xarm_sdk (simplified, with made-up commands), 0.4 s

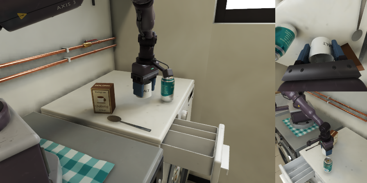R 482 50 75, -1 9 -100, -100 -8 0, 59. Camera 15 -365 338, 66 64 -40, 68 -73 -3
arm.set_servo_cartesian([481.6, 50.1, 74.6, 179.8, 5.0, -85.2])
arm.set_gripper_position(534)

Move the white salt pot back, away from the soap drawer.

arm.set_servo_cartesian([513.2, 135.1, 64.6, 179.9, 5.1, -85.2])
arm.set_gripper_position(442)
